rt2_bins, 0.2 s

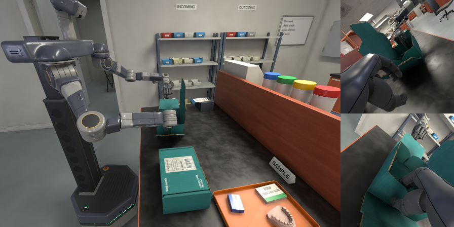R 523 -115 855, 0 27 -96, -6 96 27, 0, tips 15 42 124, 23 55 126, 7 55 126, -10 43 56, -22 42 51. L 502 293 902, 7 -49 -87, -13 86 -50, 34, tips 15 -23 124, 24 -71 125, 6 -71 125, -10 -40 66, -21 -40 59. Base. Camera 568 -870 1337, -3 90 -44, 100 2 -2

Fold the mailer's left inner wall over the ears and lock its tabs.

0 128 128 128 128 128 128 255 128 128 128 128 128 128 128 128 128 128 128 128 128 128 128 129 114 125 126 127 128 167 128 128 128 128 128 128 128 128 128 128 128 128 128 128 128 128 128 128
